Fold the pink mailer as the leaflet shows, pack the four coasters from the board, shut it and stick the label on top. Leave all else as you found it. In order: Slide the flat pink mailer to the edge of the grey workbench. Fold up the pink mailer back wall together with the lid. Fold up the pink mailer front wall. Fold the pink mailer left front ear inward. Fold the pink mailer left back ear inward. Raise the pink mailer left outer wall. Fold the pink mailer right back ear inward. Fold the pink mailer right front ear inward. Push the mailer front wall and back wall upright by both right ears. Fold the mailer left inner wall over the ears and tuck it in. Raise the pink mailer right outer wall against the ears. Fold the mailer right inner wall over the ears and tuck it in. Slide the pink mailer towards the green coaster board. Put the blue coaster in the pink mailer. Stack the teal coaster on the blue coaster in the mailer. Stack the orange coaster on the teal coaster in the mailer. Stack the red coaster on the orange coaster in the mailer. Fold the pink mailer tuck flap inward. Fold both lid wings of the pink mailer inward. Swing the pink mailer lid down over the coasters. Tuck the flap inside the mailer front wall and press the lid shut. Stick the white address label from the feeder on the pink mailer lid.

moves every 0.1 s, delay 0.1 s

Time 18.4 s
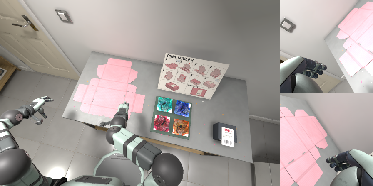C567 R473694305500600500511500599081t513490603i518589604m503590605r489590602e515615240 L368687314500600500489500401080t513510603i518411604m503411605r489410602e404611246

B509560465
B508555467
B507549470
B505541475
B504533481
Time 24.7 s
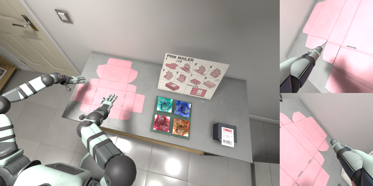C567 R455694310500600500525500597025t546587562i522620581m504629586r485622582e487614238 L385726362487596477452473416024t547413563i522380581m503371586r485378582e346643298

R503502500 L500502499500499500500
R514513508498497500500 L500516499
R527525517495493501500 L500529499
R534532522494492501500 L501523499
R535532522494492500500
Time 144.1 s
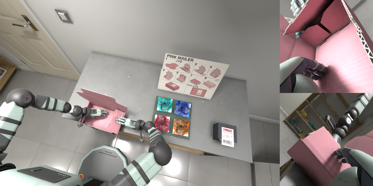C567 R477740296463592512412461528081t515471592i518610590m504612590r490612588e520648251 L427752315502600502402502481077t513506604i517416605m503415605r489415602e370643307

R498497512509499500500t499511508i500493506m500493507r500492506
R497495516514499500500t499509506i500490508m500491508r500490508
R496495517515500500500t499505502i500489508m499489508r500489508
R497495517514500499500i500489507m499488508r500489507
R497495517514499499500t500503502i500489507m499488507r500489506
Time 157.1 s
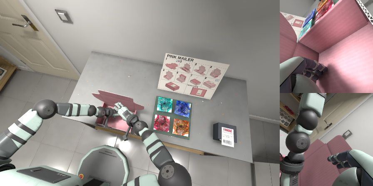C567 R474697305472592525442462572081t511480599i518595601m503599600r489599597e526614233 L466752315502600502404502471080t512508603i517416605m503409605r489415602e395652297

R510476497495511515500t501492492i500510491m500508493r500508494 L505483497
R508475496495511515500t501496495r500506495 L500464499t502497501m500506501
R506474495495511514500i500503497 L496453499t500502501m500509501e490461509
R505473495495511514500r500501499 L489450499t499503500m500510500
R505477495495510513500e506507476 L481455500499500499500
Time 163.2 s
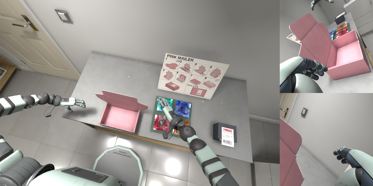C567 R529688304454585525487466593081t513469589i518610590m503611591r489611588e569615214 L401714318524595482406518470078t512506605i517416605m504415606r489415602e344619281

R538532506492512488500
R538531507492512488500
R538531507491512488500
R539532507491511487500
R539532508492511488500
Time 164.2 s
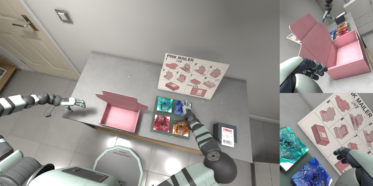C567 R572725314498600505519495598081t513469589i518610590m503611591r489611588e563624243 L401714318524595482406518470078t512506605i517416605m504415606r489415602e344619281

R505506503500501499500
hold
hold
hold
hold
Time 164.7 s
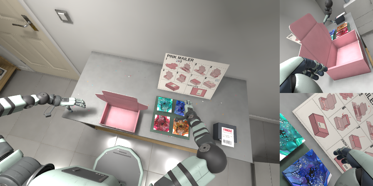C567 R577731317501600504521496598081t513469589i518610590m503611591r489611588e561629247 L401714317524595482406518470078t512506605i517416605m504415606r489415602e344619281

hold
R501499499
R501499499
hold
hold
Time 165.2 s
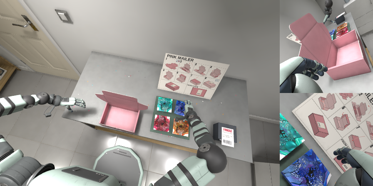C567 R578731317501600504521496598081t513469589i518610590m503611591r489611588e561630247 L401714318524595482406518470078t512506605i517416605m504415606r489415602e344619281

hold
R501511511500502500500
R503524522500505500500
R502529523500505500500
R501528518500504500500
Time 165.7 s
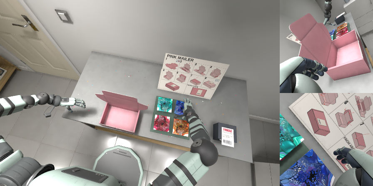C567 R578738323501600504525496597081t513469589i518610590m503611591r489611588e558636252 L401714317524595482406518470078t512506605i517416605m504415606r489415602e344619281

R501525509
R500521501501501499500
R500511498
R500503498
hold
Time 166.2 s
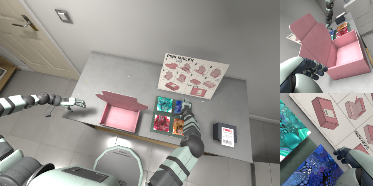C567 R579748327501600504528496596081t513469589i518610590m503611591r489611588e553649257 L401714317524595482406518470078t512506605i517416605m504415606r489415602e344619281

hold
Rt500502502i500498501m500498501r500498502
R500499499t500505505i500495504m500495504r500495504
Rt500508507i500492507m500492507r500492507
Rt500510508i500490508m500490508r500490507
Rt500508506i500489508m500489508r500489507
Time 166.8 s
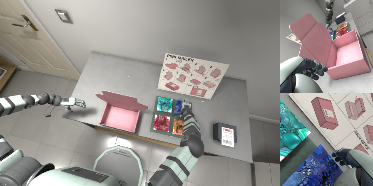C567 R579748327502600504528496596081t513475594i518604595m503604596r489605593e553650257 L401714318524595482406518470078t512506605i517416605m504415606r489415602e344619281

Rt500503503i500488507m500489507r500489507
Rt500496496i500497501m500500499r501500500
Rt500501499i500497501m500501498r500499500
Rt500508503i500496501m500501498r500498501
Rt500507504i500493502m500498500r500498501
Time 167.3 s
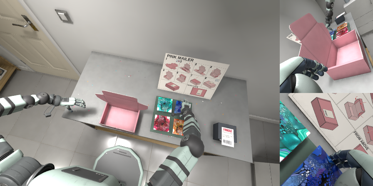C567 R579748328502600504528495596081t513475595i518598599m503599600r490598598e553650257 L401714318524595482406518470078t512506605i517416605m504415606r489415602e344619281

Rt500508504i500490504m500495502r500497501
Rt499508503i500488505m500493503r500495502
Ri500487505r500496501
hold
Rr500496501
hold
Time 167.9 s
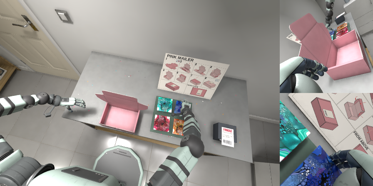C567 R579748327502600505528495596081t514480598i518597600m503597601r489597598e553650257 L401714318524595482406518470078t512506605i517416605m504415606r489415602e344619281

Rt497505502r500497501
hold
hold
R500486499
R497471498500499500500t497504502i500487505
R488460497500496500500e510462492 Le501500501
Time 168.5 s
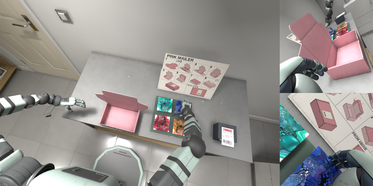C567 R578745327502600504528495596081t513480598i518596600m503597601r489597598e554647257 L401714318524595482406518470078t512506605i517416605m504415606r489415602e344619281

R477456492500493500500
R468455490500490500500
R464457489500489500500t499506502m501497501r501497501
R463459490500489501500
R463460489499488501500
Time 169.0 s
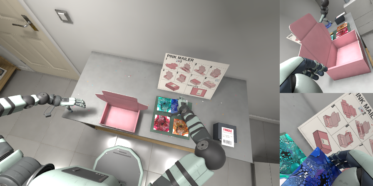C567 R564722323501600505512495599081t512479598i518596601m503596602r490596598e558624250 L401714317524595482406518470078t512506605i517416605m504415606r489415602e344619281

R463460488499487500500
R463460487500486500500
R465461486500484500500
R467463486500483500500
R470468485500482501500
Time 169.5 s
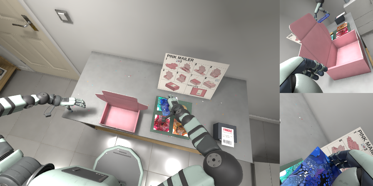C567 R542699316500600505482495598081t513479598i518596601m504596602r490596598e555603239 L401714317524595482406518470078t512506605i517416605m504415606r489415602e344619281

R474474485500481501500t499504501i499488504m500496501r500496502
R478479486500481500500e500491489
R479484486499481500500
R478489486499481501500i499487504r500494502
R478493486500481501500
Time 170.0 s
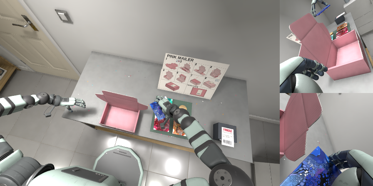C567 R529689309498600503449496586081t514480598i518596601m503596602r490596599e554597233 L401714318524595482406518470078t512506605i517416605m504415606r489415602e344619281

R478497486500481500500
R478500486500481500500
R478502486500481500500
R478505486500481501500t496504501m500495501
R477507487500481501500
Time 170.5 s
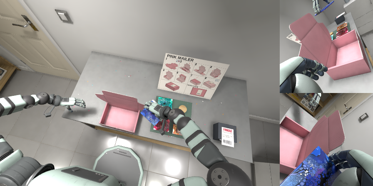C567 R518689303497600503424496565081t515480598i518596600m503596602r490596599e553596235 L401714318524595482406518470078t512506605i517416605m504415606r489415602e344619281

R475510487500481500500
R471513488500481500500
R467517491500482500500
R463523496500485500500
R460529502500488500500
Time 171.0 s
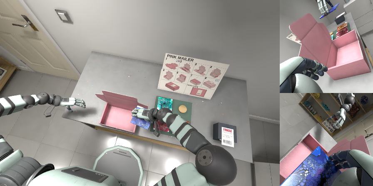C567 R502697297496600501406496534081t514480598i518596600m503596602r490596599e548598245 L401714318524595482406518470078t512506605i517416605m504415606r489415602e344619281

R459533507501492501500t496504501i500486505r501493502
R460534511
R462534513500499500500
R463535513
R464537512
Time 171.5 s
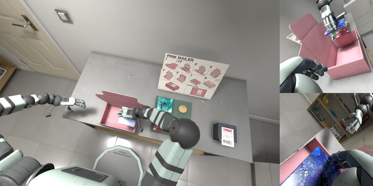C567 R480716303496600500403496524081t514480598i518596601m503596602r490596599e535611265 L401714318524595482406518470078t512506605i517416605m504415606r489415602e344619281

R467539512
R474542509e480543517
R482545506
R492544502
R499540500
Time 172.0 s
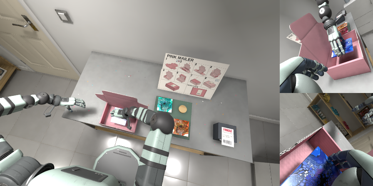C567 R465740309496600500403496524081t514480598i518596601m503596602r490596599e523634277 L401714318524595482406518470078t512506605i517416605m504415606r489415602e344619281

R501532499
R501522498t496504501i500485505m501496501
R501511498
hold
Ri500486504
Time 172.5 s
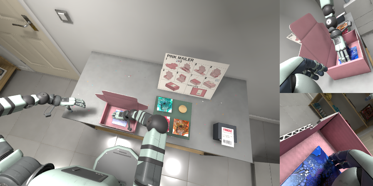C567 R465753309496600501403496525081t514480598i518596601m504596602r490596599e519648278 L401714318524595482406518470078t512506605i517416605m504415606r489415602e344619281

hold
R501500499t498503502i500489504m501497501r500495502
Rt499501500i500497501m500499500r500498501
Rt500501500i500501500m500501500r500501500
Rt500501500r500501499
Rt500499499i500501500m500501499r500501499
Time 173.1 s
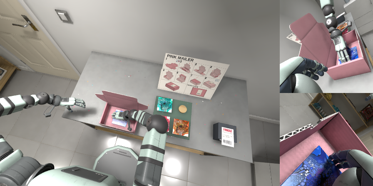C567 R465753309496600501403496525081t514479598i518599600m504598601r490598598e519648278 L401714318524595482406518470078t512506605i517416605m504415606r489415602e344619281

hold
Rt499497497i500502498m500503497r500502498
Rt497493495i500507494m500507495r500504497
Rt499492493i499509492m500508494r500508494
Rt500496497i499506495r500507495
Rt501500500i500502498
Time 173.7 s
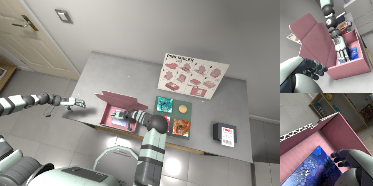C567 R465753309496600501403496525081t512472592i518605594m504605596r490603594e519648278 L401714318524595482406518470078t512506605i517416605m504415606r489415602e344619281

Ri500499500
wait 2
R501497499
R501486499
R501472499
R504459498
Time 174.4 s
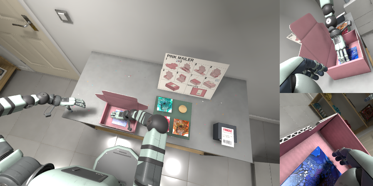C567 R465750309496600501403496525081t513472592i518606593m504607594r490607591e520645278 L401714318524595482406518470078t512506605i517416605m504415606r489415602e344619281

R509451496500501500500e515459494
R519452492500503500500
R529456487500505500500
R537462485500506500500
R540465485500506500500
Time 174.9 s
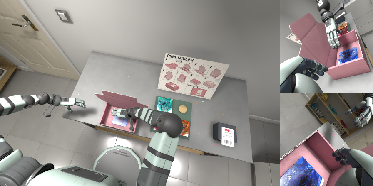C567 R473727306496600501404496529081t513472592i518606593m504607594r490607591e530623272 L401714318524595482406518470078t512506605i517416605m504415606r489415602e344619281

R541466486500508500500
R541465488500511500500
R539465492499515500500
R536465497499517500500
R532467501500518500500
